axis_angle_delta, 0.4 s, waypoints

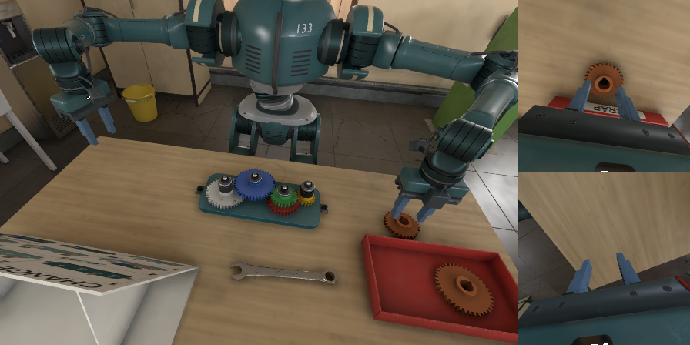R 365 -410 120, -1 0 -100, 97 -25 -1, 46. L 424 351 47, -1 0 -100, 0 100 0, 46. Base. Camera 822 56 502, -71 -10 -69, -16 99 3

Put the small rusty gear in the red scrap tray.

right position: 0.0 0.0 0.0
left position: -0.1 0.0 -2.5
base: -0.1 0.0 0.0
